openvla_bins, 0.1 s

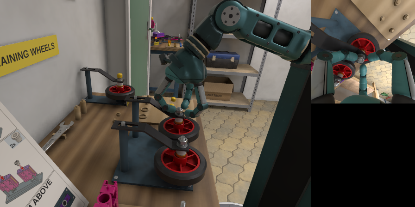R 67 24 521, -5 90 43, 99 0 12, 28, tips 0 -24 136, 18 11 136, -19 11 136. Base. Camera 329, 4 -90 -43

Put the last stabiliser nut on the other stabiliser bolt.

128 128 128 128 128 128 52 128 128 128 128 128 128 128 128 128 128 128 128
